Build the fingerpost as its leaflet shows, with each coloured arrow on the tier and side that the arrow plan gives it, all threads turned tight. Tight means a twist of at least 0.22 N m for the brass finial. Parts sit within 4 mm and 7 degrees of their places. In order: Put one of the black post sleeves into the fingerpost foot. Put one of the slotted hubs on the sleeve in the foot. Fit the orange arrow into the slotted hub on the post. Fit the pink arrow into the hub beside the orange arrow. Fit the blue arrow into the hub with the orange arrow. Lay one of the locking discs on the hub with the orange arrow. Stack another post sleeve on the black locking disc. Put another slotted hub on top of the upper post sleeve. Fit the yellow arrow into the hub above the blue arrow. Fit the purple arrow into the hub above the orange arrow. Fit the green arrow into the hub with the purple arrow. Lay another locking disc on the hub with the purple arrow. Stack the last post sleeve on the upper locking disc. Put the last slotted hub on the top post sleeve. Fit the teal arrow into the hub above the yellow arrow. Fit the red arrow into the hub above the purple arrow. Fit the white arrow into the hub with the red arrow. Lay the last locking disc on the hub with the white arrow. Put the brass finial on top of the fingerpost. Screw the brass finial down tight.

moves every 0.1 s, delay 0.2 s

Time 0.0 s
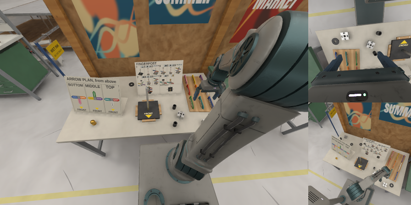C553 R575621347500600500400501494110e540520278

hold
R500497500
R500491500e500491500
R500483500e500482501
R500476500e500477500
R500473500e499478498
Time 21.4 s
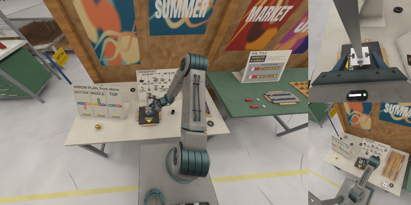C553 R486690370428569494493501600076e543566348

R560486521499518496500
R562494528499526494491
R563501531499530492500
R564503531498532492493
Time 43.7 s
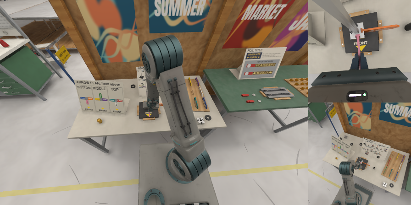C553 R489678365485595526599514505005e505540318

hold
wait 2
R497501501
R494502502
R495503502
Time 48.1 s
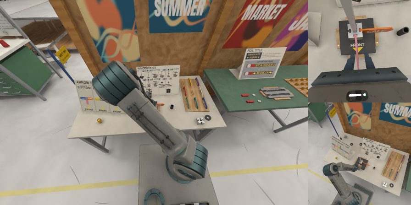C553 R490681363496591541600500509030e476548303

R563503515500502500500
R563504515
R563503516500502500500
R563504516
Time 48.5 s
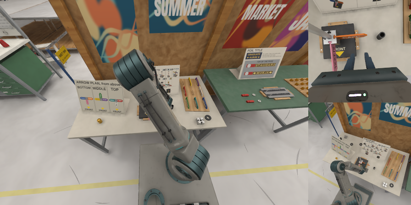C553 R518678368497591541600500506030e486549316

R563504516500501500500
R563504515500501500500
R562503515500502500500e538515529
R562503516e537517527
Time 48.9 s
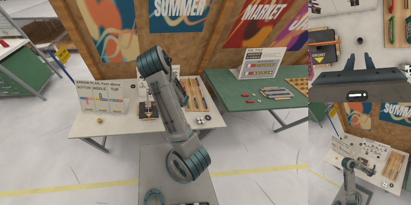C553 R542679374498591541600500505030e501553332

R562504516500502499500
R563504515
R562503515500502500500e542519519
R562503516e541522517
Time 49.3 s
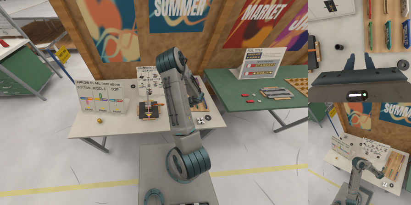C553 R571681381499591541600500502030e518560343

R562504516500501500500e541524515
R563505515500501500500e542525513
R562507515e543527511
R558511515501501500500e543530509
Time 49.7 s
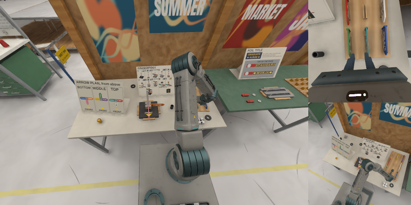C553 R598683388499592540600500500030e535569350

R543521511
R526527506
R510520503
R502508502
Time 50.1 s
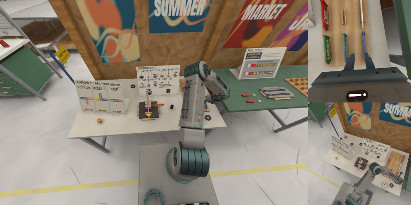C553 R621688393500592540600501499030e553582354

hold
hold
hold
hold
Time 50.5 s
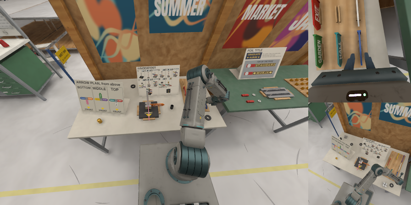C553 R624693394500591541600501499030e556586355

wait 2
R501509509
R502519518
R502525518
R501522512
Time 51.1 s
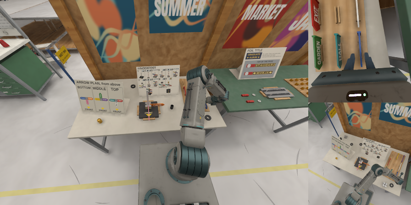C553 R624694395500591541600500499030e557587356

R500513505
hold
R500500501
R500499500500500500470e496502501
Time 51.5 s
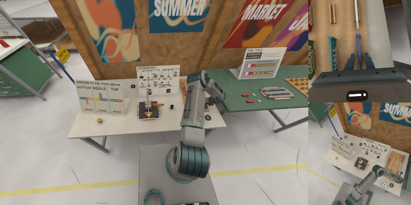C553 R624703401500591541600500499030e559595357

hold
hold
hold
hold
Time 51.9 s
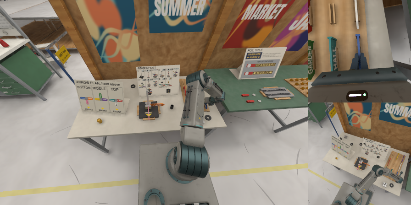C553 R624703401500591541600500499005e558595357

hold
R499480500
R495461500
R480451497500496499500
R464455494499490499500e468460493
R451462492499481500500e466463491
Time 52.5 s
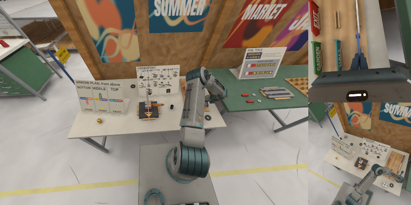C553 R623692401500591541600500500005e556589356

R445471490499473500500
R447478489499468499500
R450481490499466499500
R453483491499465499500e482482491
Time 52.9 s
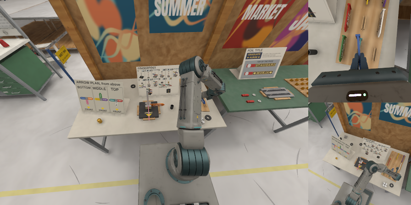C553 R603678397490592539596499529005e544573352

R455483491499465499500
R456483491499465499500
R456484490499465499500
R457484490500465499500
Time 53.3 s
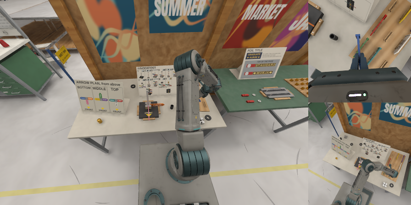C553 R583671393475592529570497571005e535564348

R457483490500465499500e481487489
R457483490500465500500e479488488
R457483490500466500500e480487487
R458483490500466499500e481486486
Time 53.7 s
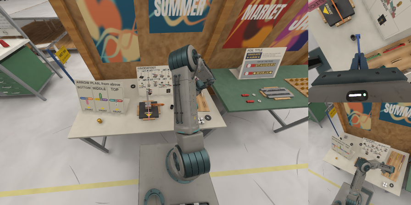C553 R565664389466593514527496596005e528557343

R459483490501466499500e481487485
R459484490501466500500
R459483490501466500500
R460483490501466500500
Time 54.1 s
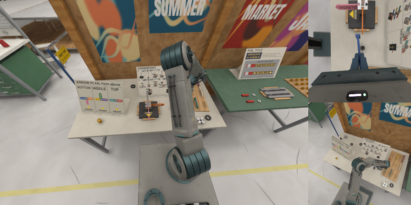C553 R548656385464593497478494597005e519552337

R460483490501466500500
R463484491501468500500
R468486493501472500500e485493487
R481492496500483500500
